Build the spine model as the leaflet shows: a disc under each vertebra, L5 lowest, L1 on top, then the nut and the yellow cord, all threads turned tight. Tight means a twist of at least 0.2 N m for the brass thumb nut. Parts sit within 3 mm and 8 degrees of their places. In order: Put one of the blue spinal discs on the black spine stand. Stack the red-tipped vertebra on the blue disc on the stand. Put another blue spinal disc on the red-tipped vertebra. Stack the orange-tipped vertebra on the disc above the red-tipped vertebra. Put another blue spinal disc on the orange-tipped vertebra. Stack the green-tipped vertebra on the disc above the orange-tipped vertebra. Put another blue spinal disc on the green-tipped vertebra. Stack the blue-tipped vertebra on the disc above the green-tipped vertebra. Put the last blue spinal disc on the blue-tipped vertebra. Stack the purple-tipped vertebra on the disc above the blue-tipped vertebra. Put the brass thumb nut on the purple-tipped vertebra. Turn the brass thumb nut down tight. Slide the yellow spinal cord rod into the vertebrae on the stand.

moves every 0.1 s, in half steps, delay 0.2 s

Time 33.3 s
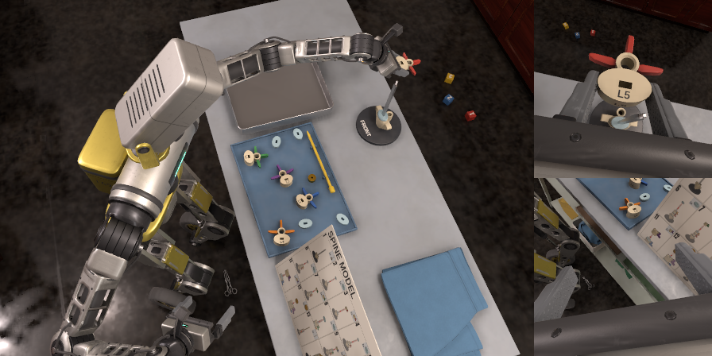C564 R470804310540560569591468474110e387808285 L607796487570567523531500405053e506791492

L494502462
L491504454500498500500
L494510464
L497514482
L500514494
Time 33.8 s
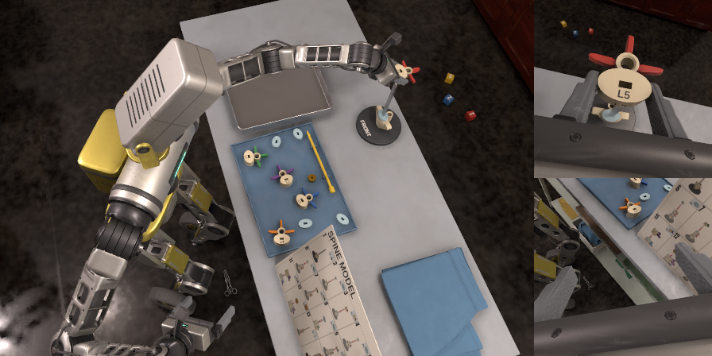C564 R470804310540560569591468474110e387808285 L605797479570567524532500405053e507793490

L500510498
L500510500
L500514500
L500516502
L500518500
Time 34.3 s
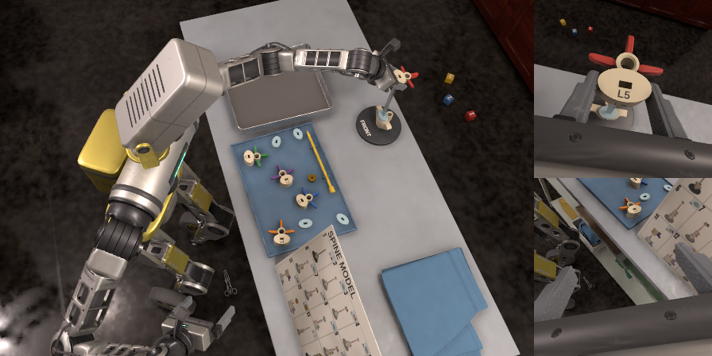C564 R470804310540560569591468474110e387808285 L605802478570567523532500405053e506795490

L500518500
L500520500
L500524500
L500530500
L500546500
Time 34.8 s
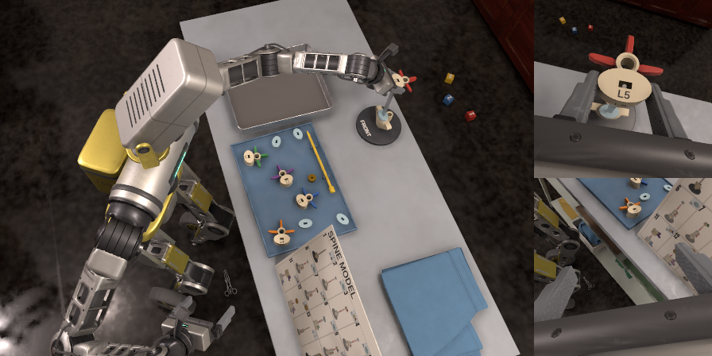C564 R470804310540560569591468474110e387808285 L605806478570567523532500405053e505797490

L500560500
L500570500
L500574500
L500574500
L500574500
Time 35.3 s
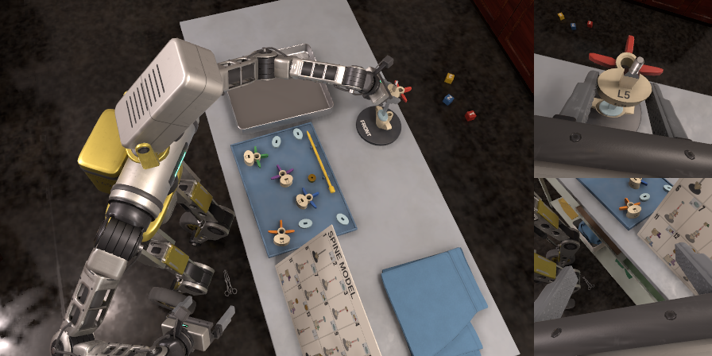C564 R470804310540560569591468474110e387808285 L605823478570567523532500405053e501802491

L500574500
L500572500
L500560500
L500548500
L500534500
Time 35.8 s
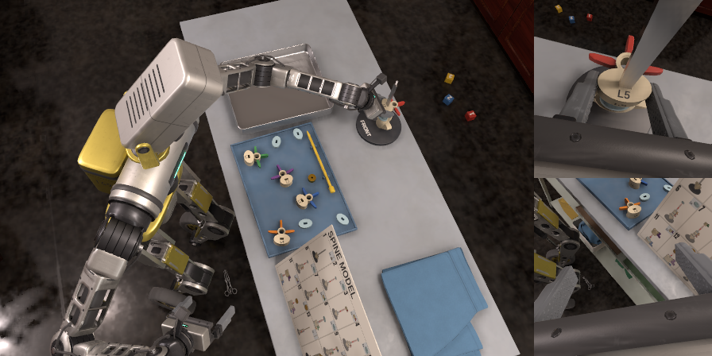C564 R470804310540560569591468474110e387808285 L605843478570567523532500405053e498808489

L500524500
hold
hold
hold
L500504502500500500516
hold
